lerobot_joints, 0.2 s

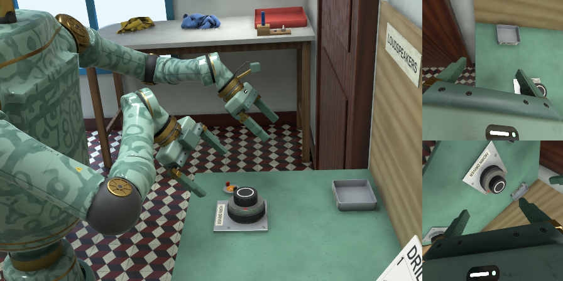R joints 69 13 -83 118 67 -121 161, 448 29 954, 62 15 -77, 31 85 42, 110. L joints 45 51 -43 115 59 -81 -117, 568 258 956, 69 -11 -72, -16 -99 0, 110. Torso joints 326. Base. Camera 626 -940 1490, -16 89 -43, 99 14 -7
{"right_j1.pos": 69.2, "right_j2.pos": 13.3, "right_j3.pos": -82.6, "right_j4.pos": 118.0, "right_j5.pos": 66.8, "right_j6.pos": -120.9, "right_j7.pos": 161.3, "right_grip.pos": 100, "left_j1.pos": 45.2, "left_j2.pos": 51.0, "left_j3.pos": -43.0, "left_j4.pos": 114.8, "left_j5.pos": 58.8, "left_j6.pos": -81.2, "left_j7.pos": -116.6, "left_grip.pos": 100, "t1.pos": 326.0, "forward.pos": 0.0, "left.pos": 0.0, "turn_left.pos": 0.0}

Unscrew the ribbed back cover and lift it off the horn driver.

{"right_j1.pos": 69.2, "right_j2.pos": 13.2, "right_j3.pos": -82.6, "right_j4.pos": 118.0, "right_j5.pos": 66.8, "right_j6.pos": -121.0, "right_j7.pos": 161.3, "right_grip.pos": 100, "left_j1.pos": 45.2, "left_j2.pos": 51.1, "left_j3.pos": -43.0, "left_j4.pos": 114.8, "left_j5.pos": 58.8, "left_j6.pos": -81.1, "left_j7.pos": -116.6, "left_grip.pos": 100, "t1.pos": 326.0, "forward.pos": 13.1, "left.pos": -6.7, "turn_left.pos": 1.9}
